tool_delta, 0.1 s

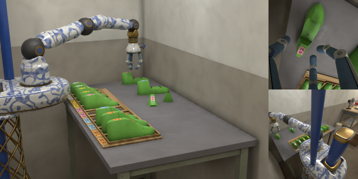R -14 497 2260, -1 100 0, 24 0 -97, 52, tips 0 -66 147, 15 9 146, -15 8 147. Base. Camera 1456, 0 27 96, 100 2 0

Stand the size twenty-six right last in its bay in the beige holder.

R504501530500501501499t500501500i499500500m500500500 B500500500
